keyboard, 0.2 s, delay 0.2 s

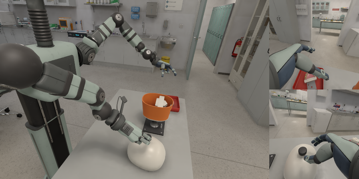R 51 443 426, 48 77 42, 66 0 -75, 46, tips 13 10 104, 20 69 105, 5 69 105, -8 34 55. L 239 346 866, 28 64 -71, -93 1 -36, 81, tips 13 11 103, 20 -86 105, 5 -90 105, -9 -34 55. Base. Camera 1448, 2 47 88, 100 -4 0

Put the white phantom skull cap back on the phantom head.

R> d6 f9 w6 x1 thumb 0 1 0 index 0 -1 0 middle 0 -1 0
